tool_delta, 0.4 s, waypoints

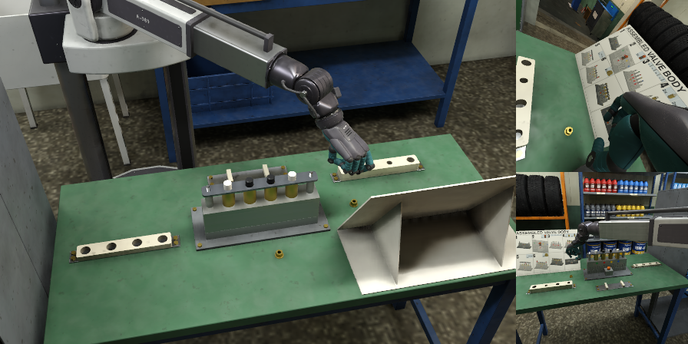R 206 889 969, -5 100 -4, 81 2 -58, 15, tips 17 24 104, 17 72 105, 6 36 87, -8 31 78, -18 33 70. Base. Camera 1014, -1 68 74, 100 1 0

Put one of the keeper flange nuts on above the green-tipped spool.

R529520594496506487499t501500501i500500500m500500500r500500500l501499501 B500500500
